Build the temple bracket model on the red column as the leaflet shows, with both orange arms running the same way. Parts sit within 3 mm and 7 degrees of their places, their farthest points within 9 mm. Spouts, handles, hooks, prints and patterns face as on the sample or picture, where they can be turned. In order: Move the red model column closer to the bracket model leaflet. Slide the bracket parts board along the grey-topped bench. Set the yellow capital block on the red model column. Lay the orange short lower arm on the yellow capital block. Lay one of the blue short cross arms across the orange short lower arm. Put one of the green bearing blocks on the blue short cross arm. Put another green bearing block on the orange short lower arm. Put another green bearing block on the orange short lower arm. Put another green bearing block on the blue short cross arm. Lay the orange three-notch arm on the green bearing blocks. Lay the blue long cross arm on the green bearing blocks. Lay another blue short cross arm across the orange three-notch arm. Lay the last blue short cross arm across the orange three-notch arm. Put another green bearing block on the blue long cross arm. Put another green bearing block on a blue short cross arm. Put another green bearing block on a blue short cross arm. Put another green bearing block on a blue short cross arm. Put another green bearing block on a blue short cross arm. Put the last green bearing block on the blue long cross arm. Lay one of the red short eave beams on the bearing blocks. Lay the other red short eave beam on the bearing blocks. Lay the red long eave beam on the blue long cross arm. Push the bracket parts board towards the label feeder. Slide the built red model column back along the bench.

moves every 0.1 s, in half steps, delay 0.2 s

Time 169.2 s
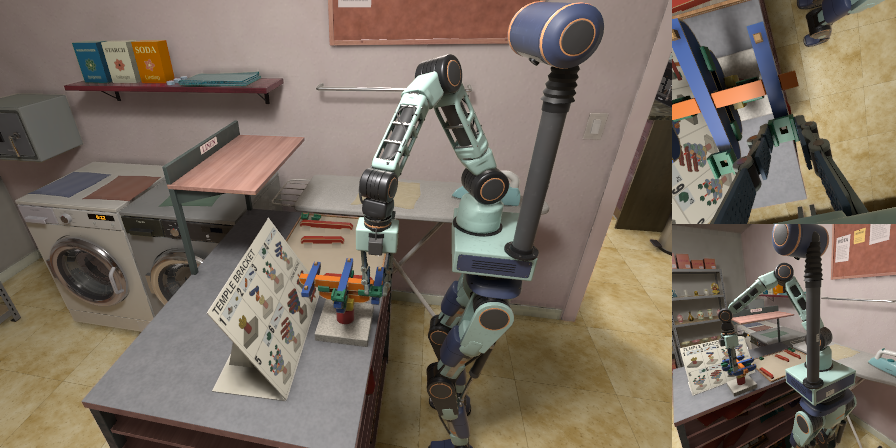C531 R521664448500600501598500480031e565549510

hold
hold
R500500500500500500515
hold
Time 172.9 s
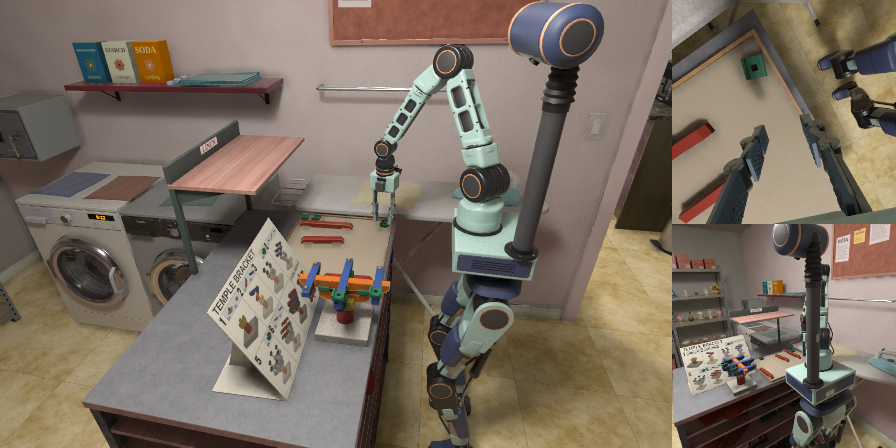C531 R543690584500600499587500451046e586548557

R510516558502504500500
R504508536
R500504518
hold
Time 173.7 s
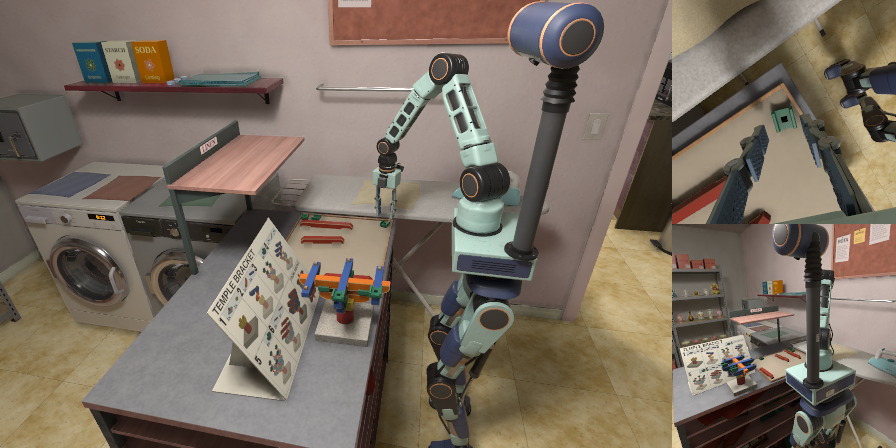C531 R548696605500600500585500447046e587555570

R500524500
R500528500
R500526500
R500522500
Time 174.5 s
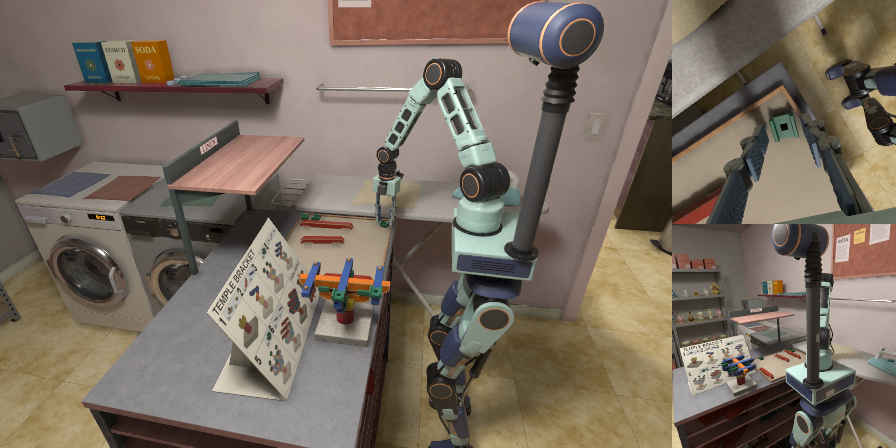C531 R548704605500600500585500447046e584559574

hold
R500500500500500498476
hold
hold
hold
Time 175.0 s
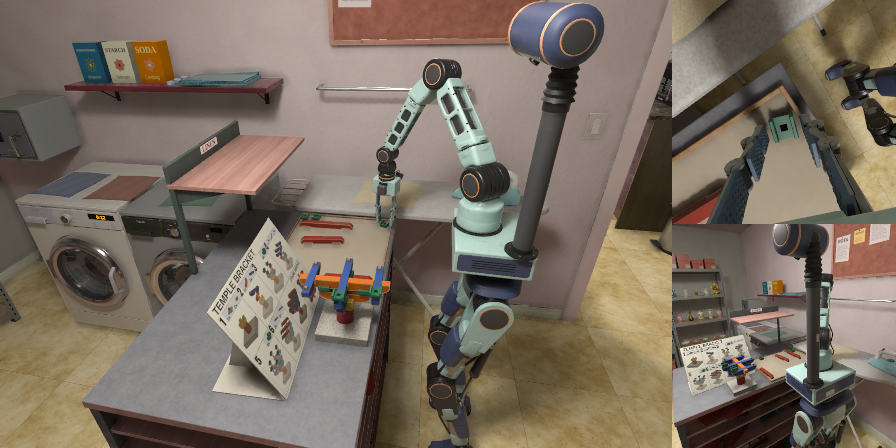C531 R548704605500600500585500447041e583559574

hold
hold
R500494500
R500482498
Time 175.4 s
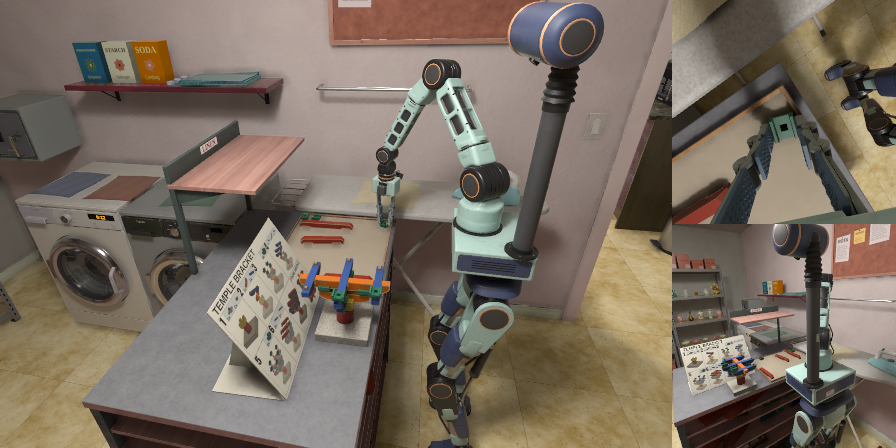C531 R548704605500600500585500447031e583559574

R498464492
R492446480
R480436456
R466432428500498500500
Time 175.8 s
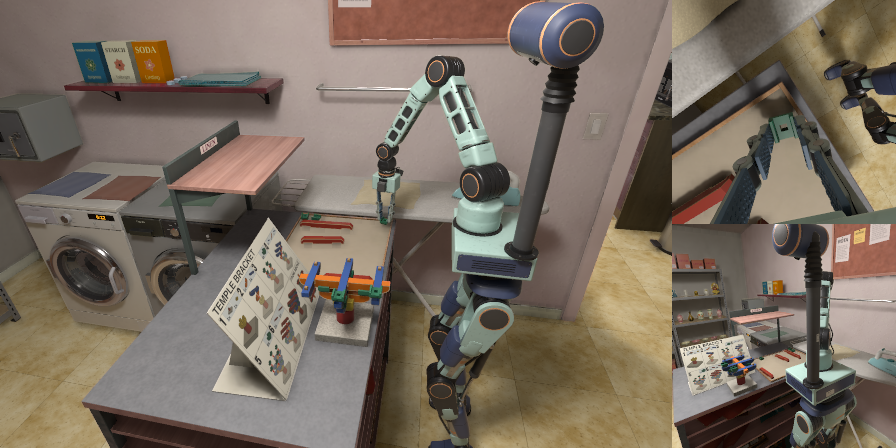C531 R548700604500600500585500447031e585557572

R456438408500496500500
R450444396498494500500
R447450390498492500500
R447456390498492500500
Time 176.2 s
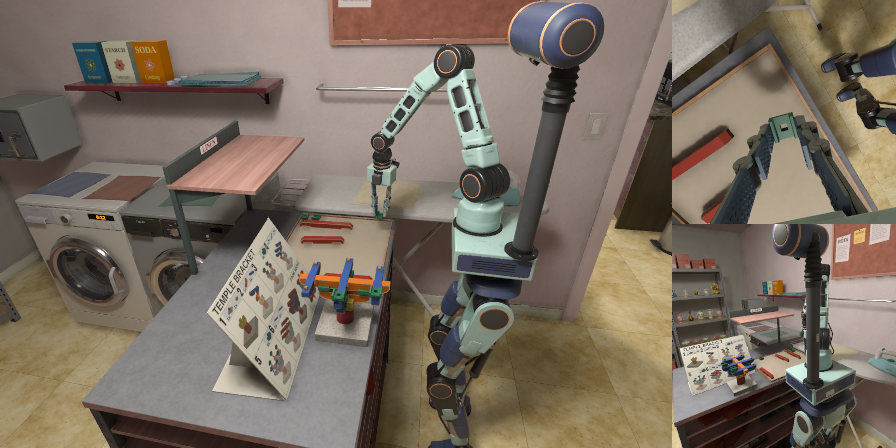C531 R541686591500600501586501448031e587548558

R447460388498492500500
R445462388498492500500
R445464388498492500500
R445466388498492500500
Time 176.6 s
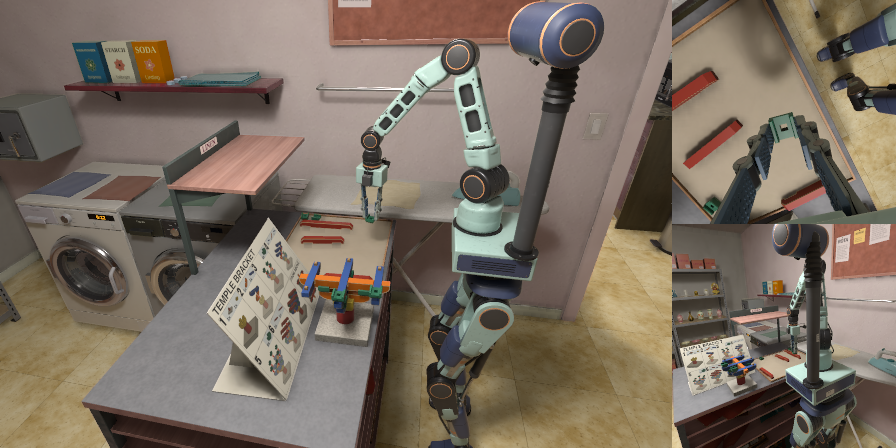C531 R528675564500600501589501454031e587543544

R445468386498492500500
R445470384498492500500
R445474386498492500500
R445474386498492500500
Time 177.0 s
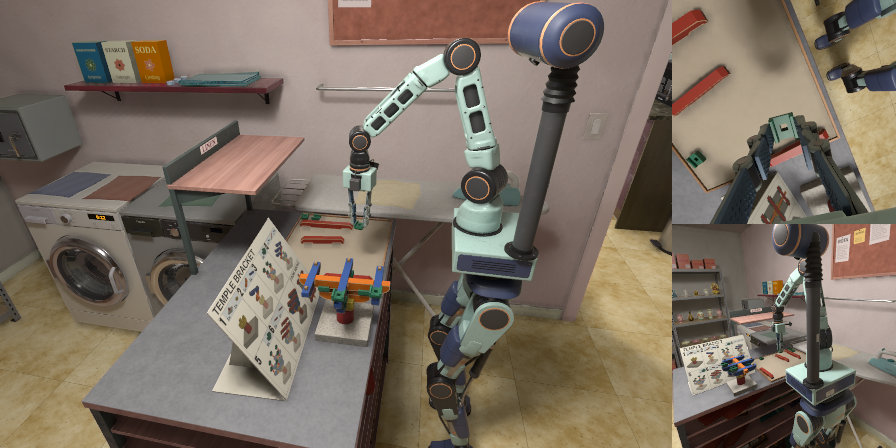C531 R516667539500600501591500460031e585542536

R443474384498490500500
R445478384498492500500
R445480384498492502500
R445482386498492502500
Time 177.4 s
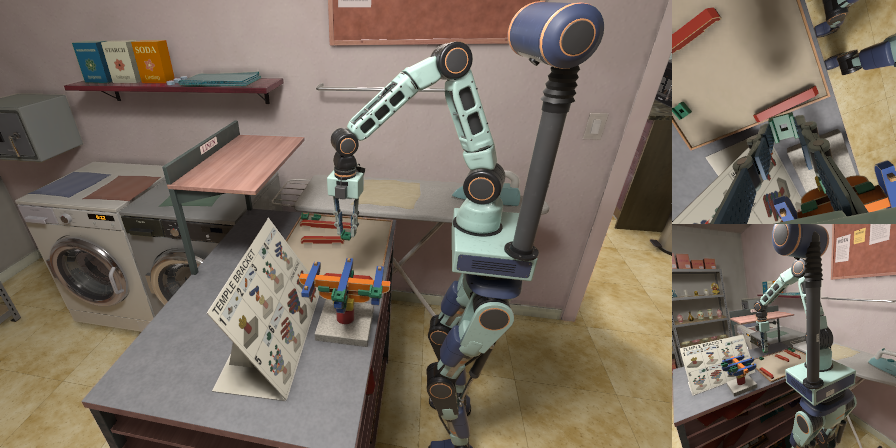C531 R504662514501600501594499466031e577544532

R443486386498492502500
R443490382498492500500
R443494384500492500500
R445496386500492502500
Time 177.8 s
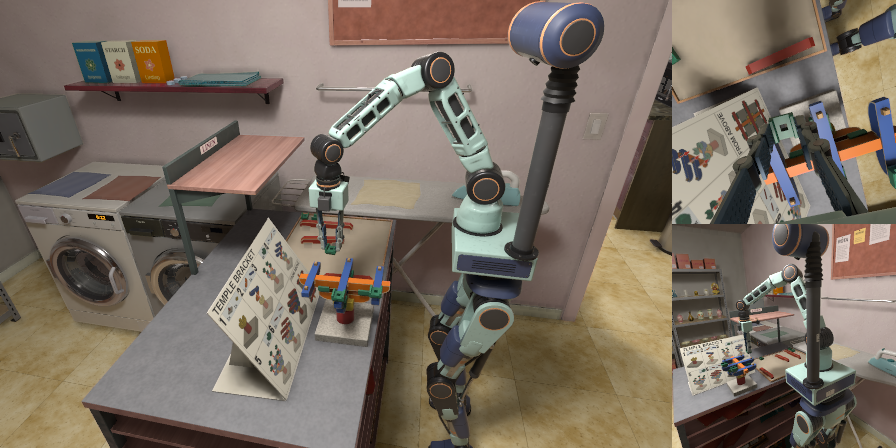C531 R492658490501600501596499471031e564549527

R449500396498492502500
R458504412498494502500
R468506438498496502500
R480504458
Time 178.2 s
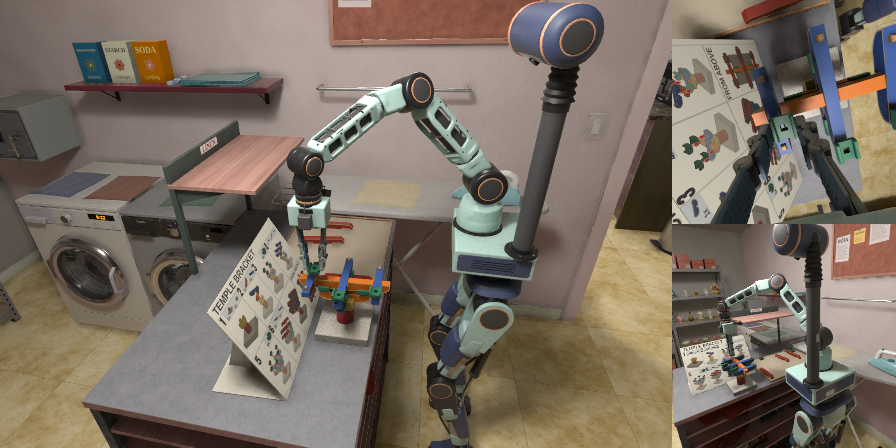C531 R480658466501600501597499477031e549560516

R490500478498498502500
R496500492
hold
hold
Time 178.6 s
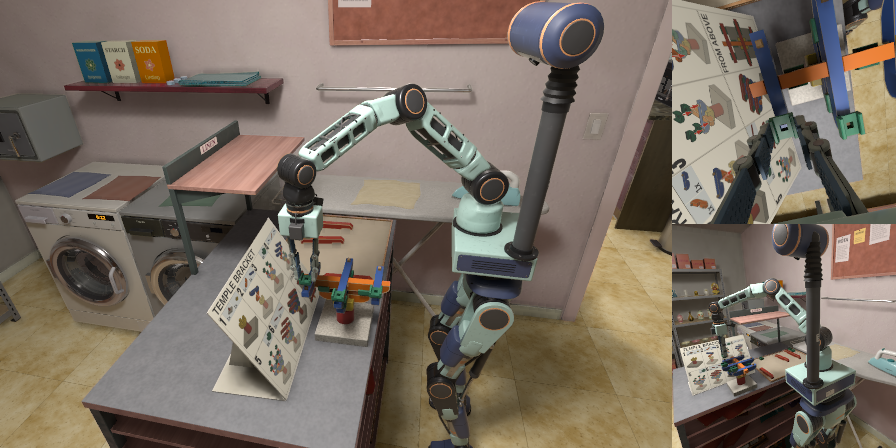C531 R476658458500600501598500478031e544566510

hold
R498510500
R498518498
R498520498e490510502
R498514500e492508504
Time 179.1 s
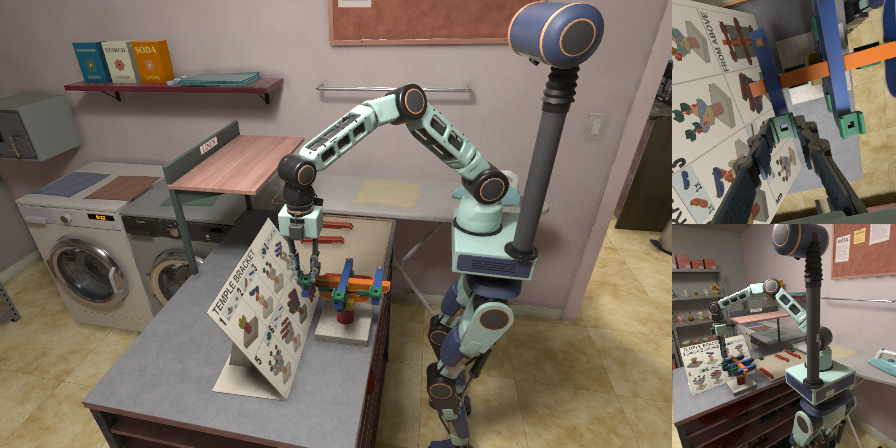C531 R476659458500600500598500479031e543566510

R500508502
R500506500
R500504500
hold
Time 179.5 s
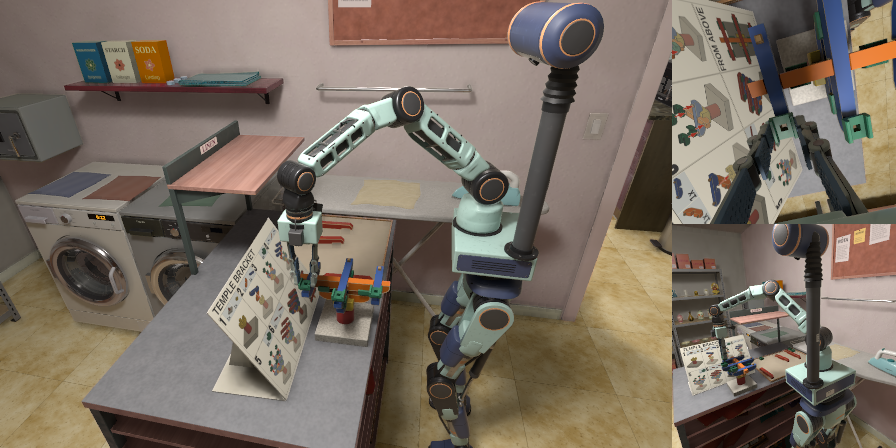C531 R476663458500600500598500479031e542568510

hold
hold
R500500500500500500515
hold
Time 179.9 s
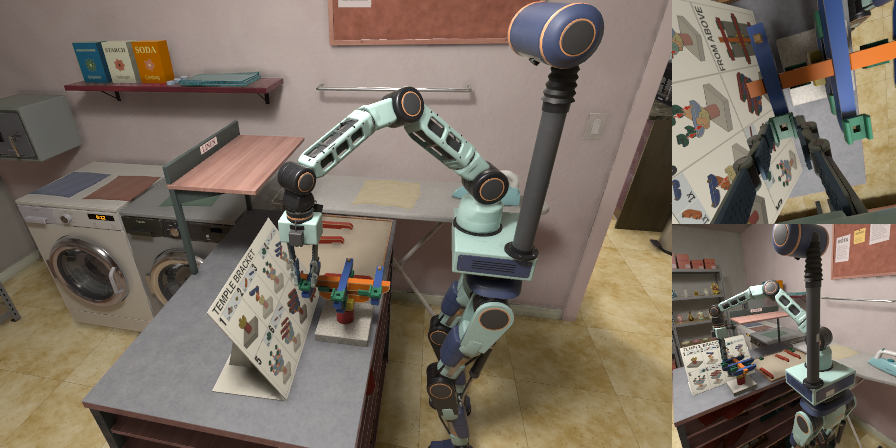C531 R476663458500600500598500479031e542568510

hold
hold
hold
hold
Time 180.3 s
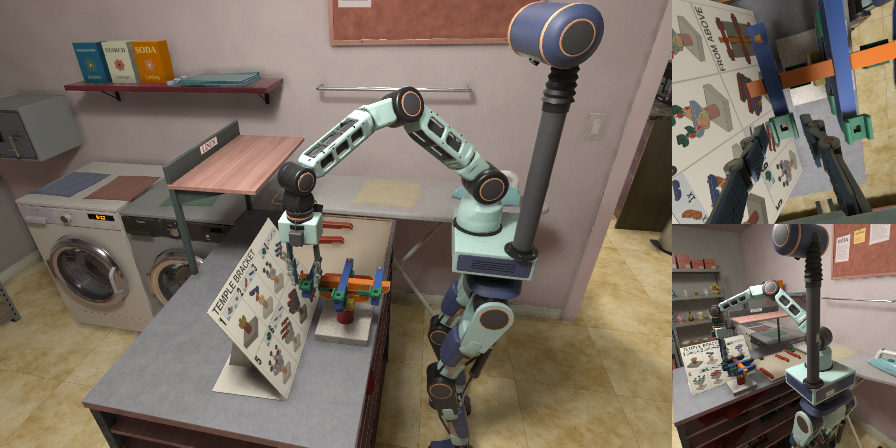C531 R476663458500600500598500479046e542568510

hold
R500498500
R500492500
R500482500
R504470512
R510456530
R516444556502502500500
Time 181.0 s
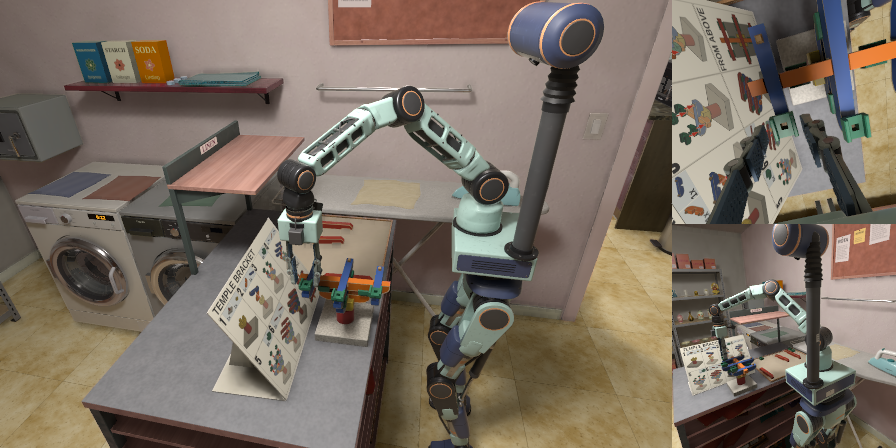C531 R476661458500600500598500479046e542567511

R522440582502508502500
R524450602500518504500
R521468614500532506500
R511492618498546508500
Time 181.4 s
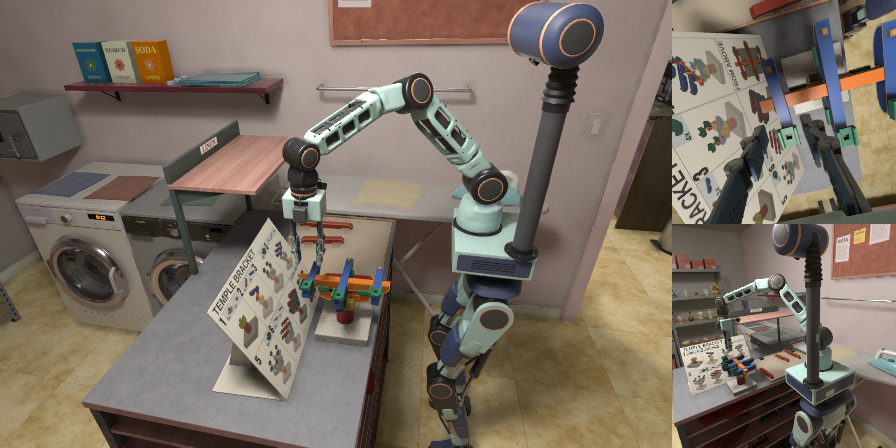C531 R479650469499600501597501476046e550559517

R503516618496556510500
R495532614496562512500
R489542606496564512500
R480550596492564514500
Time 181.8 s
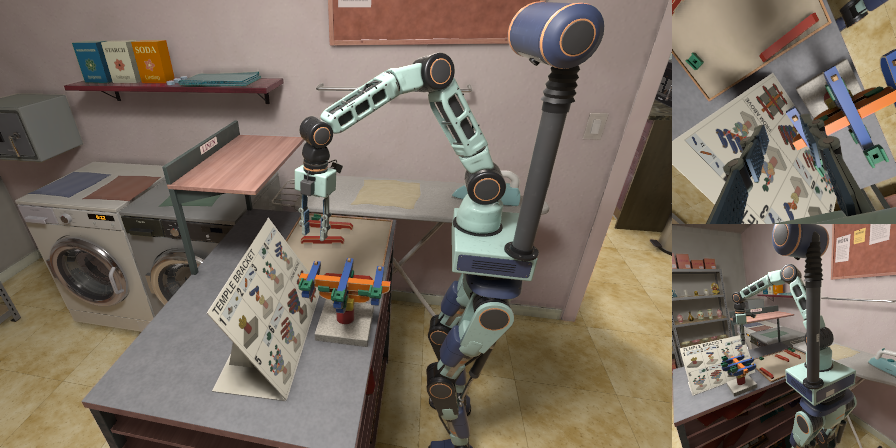C531 R482647494492600500584507446046e565549526

R474556590490564514500
R466564586490564514500
R456572580488564514500
R448580576488558514500
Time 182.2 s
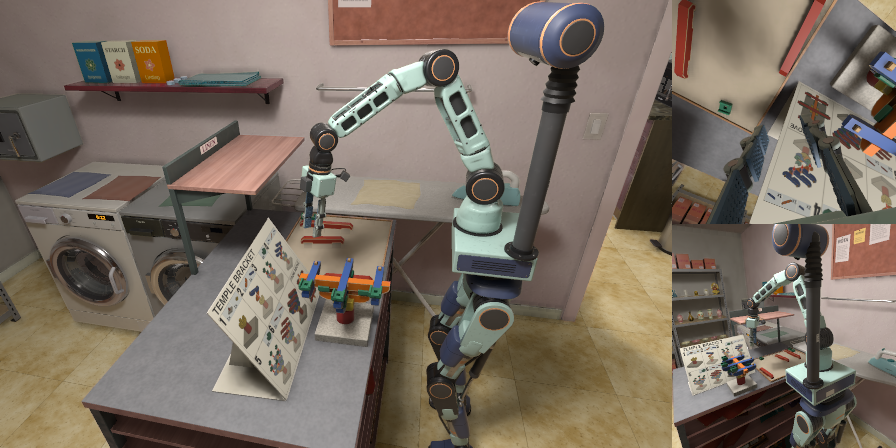C531 R478658516482598500548509413046e567548530

R442584572488550512500
R438584568490536510500
R434584566494522506500
R438574558498510504500
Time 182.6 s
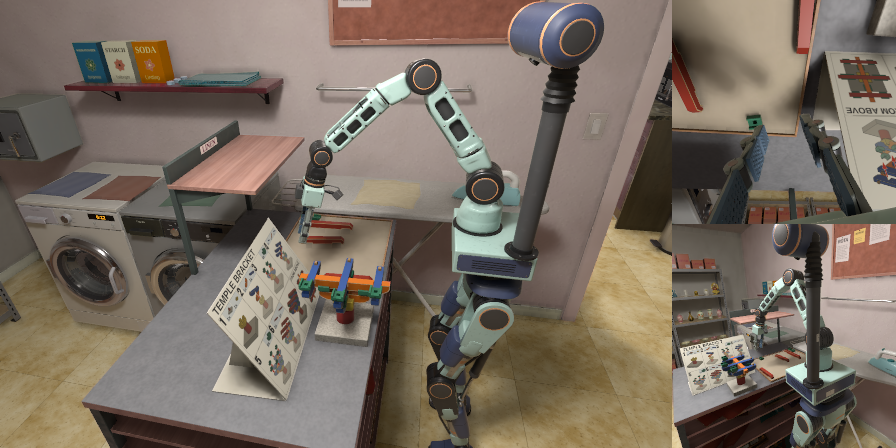C531 R468675533474596501506503400046e557555535

R446562548
R458544534
R470528522
R484512510500500502500
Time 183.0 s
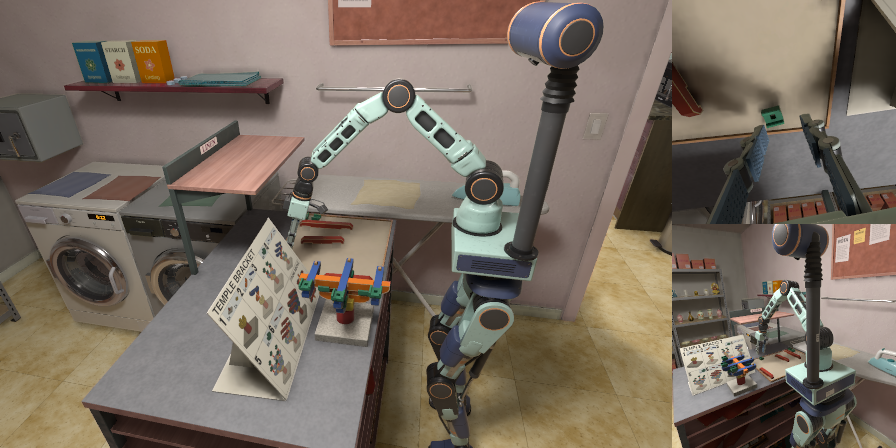C531 R455691546471596501495500400046e544568542

R494504504
R498500500
hold
hold
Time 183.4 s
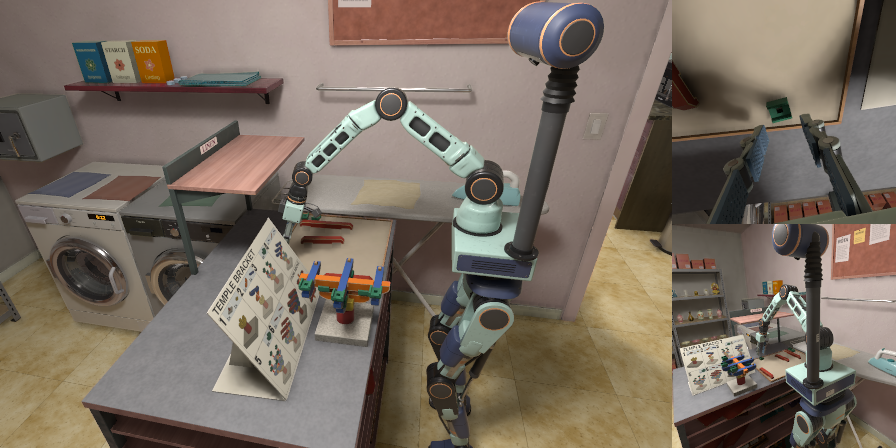C531 R451695549471596501495500400046e541573544

hold
R500510502
R500522504
R500534504
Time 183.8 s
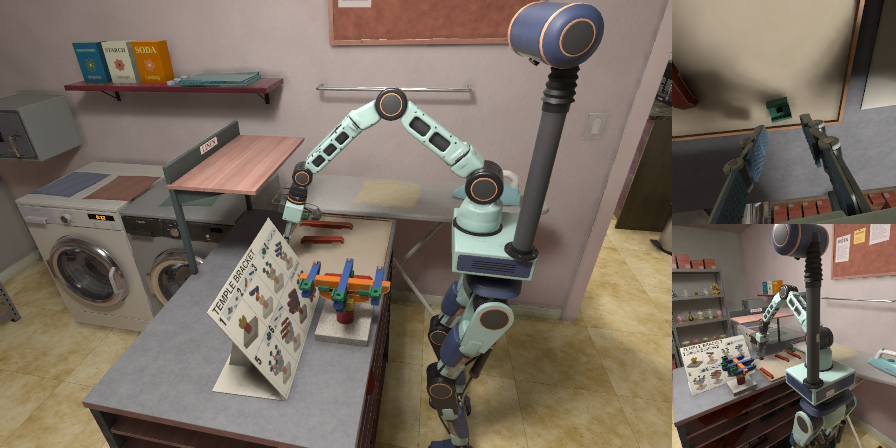C531 R451695549470596501495500400046e541573544

R498540502
R498538500
R500532500
R500518500
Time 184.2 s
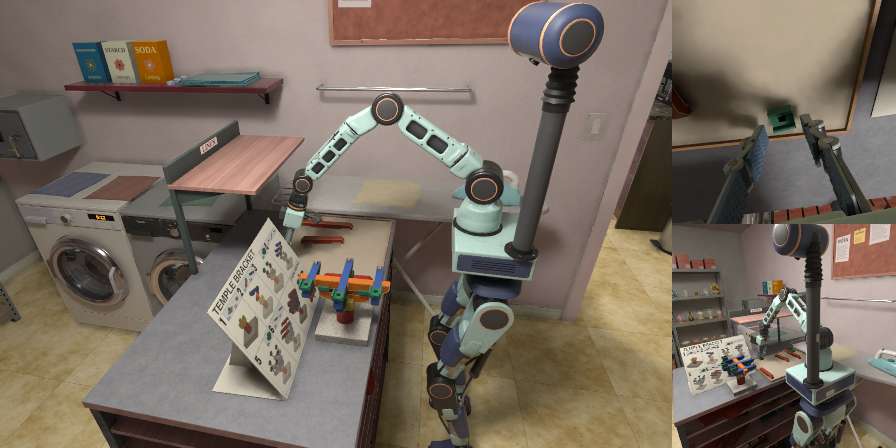C531 R451703550471596501495500400046e538576545

R502512500
hold
hold
hold
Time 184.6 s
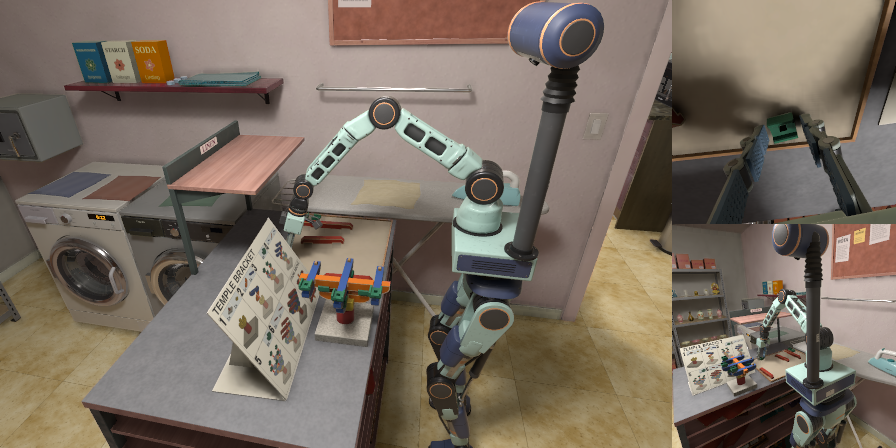C531 R451707550471596501495500400046e536579545

R500500500500500500476
hold
hold
hold
hold
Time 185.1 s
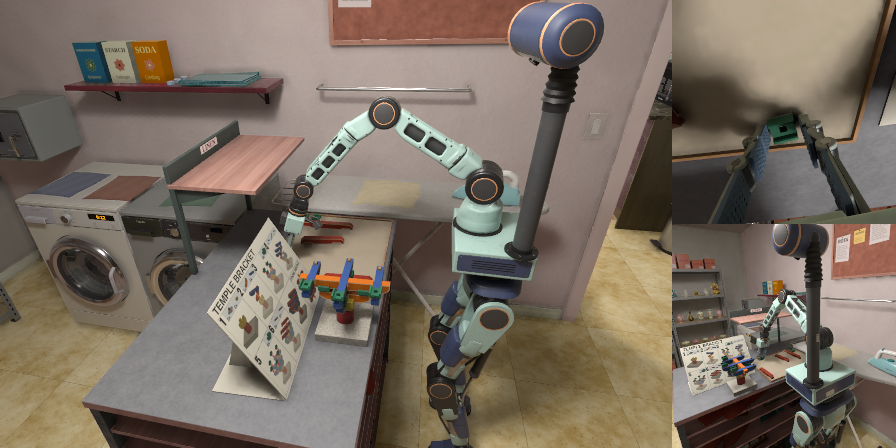C531 R451707550471596501495500400036e536579545

hold
R500494500
R500482500
R504464498
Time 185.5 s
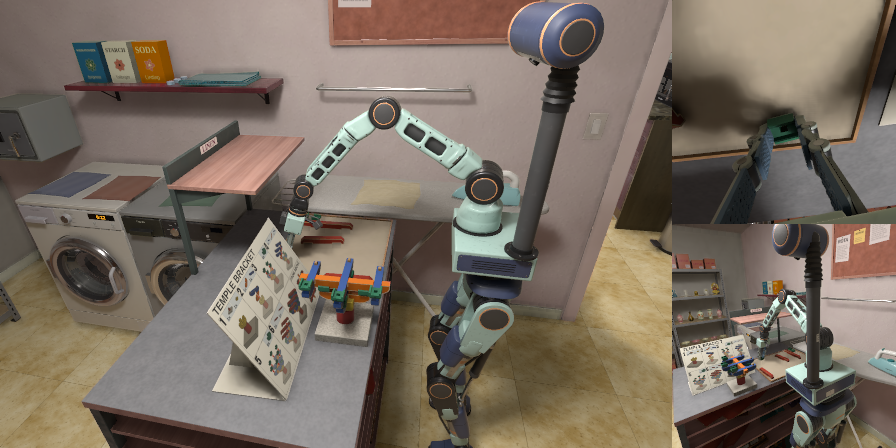C531 R451707550471596501495500400031e536579545

R514446492
R532428484
R552416472
R564408462500502498500e570420476
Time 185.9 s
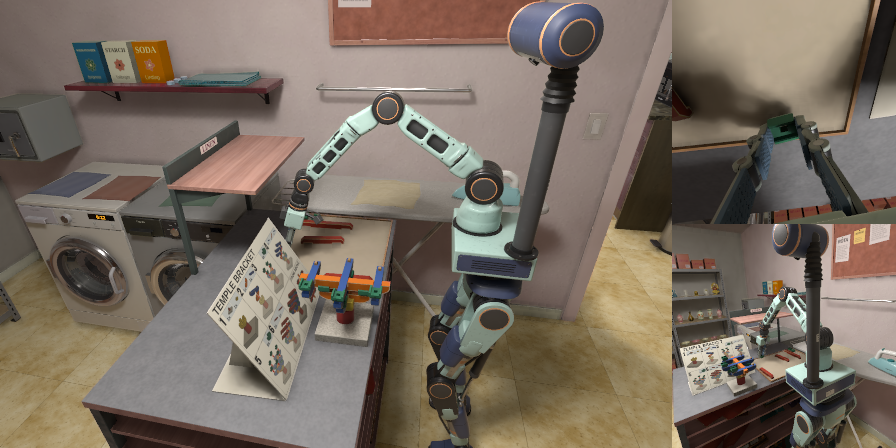C531 R452701549470596501495500400031e540574544

R568408454500506498500e576424466
R564412446500512496500e574432452
R558412434500518496500e572442444
R548418420500518496500
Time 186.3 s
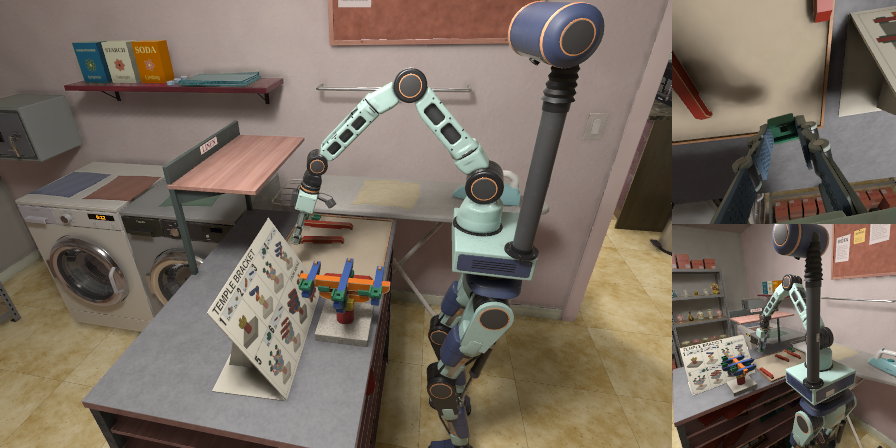C531 R465680542470595502493500400031e554557538

R536430406500514498500
R525442392500508498500
R517456384500504498500
R513472382
